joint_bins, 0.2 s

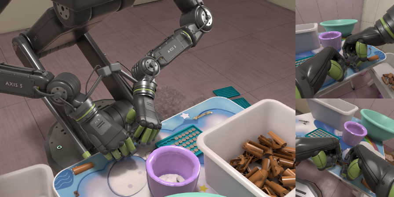R joints -13 50 -23 120 24 -42 52, 352 -211 17, 1 36 -93, 100 -2 1, 6, tips 18 32 107, 18 62 108, 6 44 74, -10 40 66, -22 40 58. L joints 32 9 -87 90 -16 -40 102, 348 -196 15, 1 -62 -79, -94 26 -21, 0, tips 21 -44 81, 17 -48 125, 6 -44 75, -10 -40 66, -22 -39 60. Torso joints 235. Camera 827 -602 624, -57 57 -59, 71 71 0

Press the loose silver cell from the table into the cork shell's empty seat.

128 128 128 128 128 128 128 14 128 128 128 128 128 128 128 128 128 128 128 128 128 128 128 128 128 128 128 128 128 128 0 128 128 128 128 128 128 128 128 128 128 128 128 128 128 128 128
